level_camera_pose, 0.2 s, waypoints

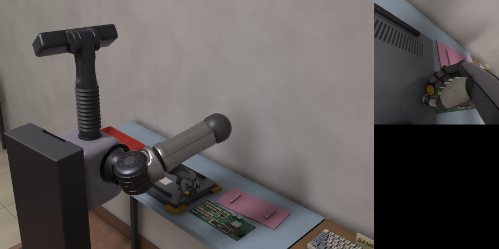R 24 946 1435, 0 100 -1, 99 0 17, 25, tips 13 21 104, 20 58 105, 5 59 106, -9 34 55. Base. Camera 991, 1 43 90, 100 -3 0
R506737609500600499599500517025t500500500i500500500m500500500r500500500 B500500500

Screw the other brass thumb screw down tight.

R506737608500600499570501571025t500499500
